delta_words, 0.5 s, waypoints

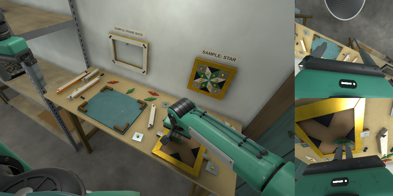R 150 543 355, 13 97 22, -86 0 51, 11. L -354 266 350, 0 100 0, -98 0 20, 110. Camera 1325, 3 68 73, 100 -4 0

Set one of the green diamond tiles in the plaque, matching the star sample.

R left 1 up 1 away 1 close 11 L right 0 tipaway 0
